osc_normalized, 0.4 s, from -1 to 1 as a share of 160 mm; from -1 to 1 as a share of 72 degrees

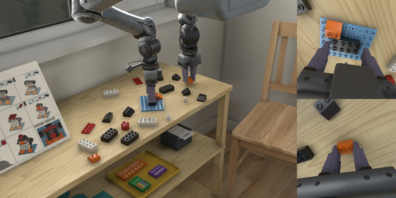R 318 -250 31, 0 -1 -100, -31 -95 1, 30. L 322 2 43, 0 1 -100, -76 65 1, 72. Base. Camera -604 937 719, 63 -62 -47, -72 -70 -3

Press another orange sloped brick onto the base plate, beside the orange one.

[-0.106, 0.539, 0.149, 0.000, 0.001, 0.331, 1.00, -0.134, 0.581, 0.153, 0.000, 0.001, 0.268, 0.01, 0.000, 0.000, 0.000]
